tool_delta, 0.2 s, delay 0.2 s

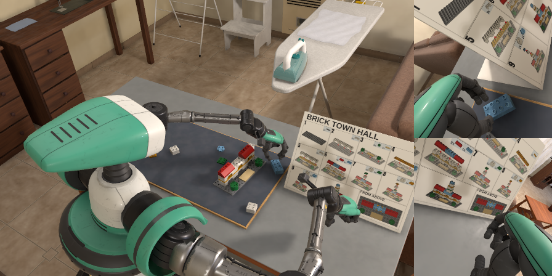R 334 1046 807, 0 100 1, 88 -1 48, 19, tips 17 23 106, 17 70 108, 6 43 74, -10 40 66, -21 39 60. L 177 1081 1155, -1 100 0, -97 -1 -24, 27, tips 16 -29 123, 23 -71 125, 6 -72 124, -10 -40 64, -22 -40 58. Base. Camera 1148, -5 64 77, 100 8 0

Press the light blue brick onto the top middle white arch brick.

R500500500500500500501t500499500i500501500m500500501r500500500l500500500 L505494512501501504516t500512501i501495501m500496502r500500502l500501501
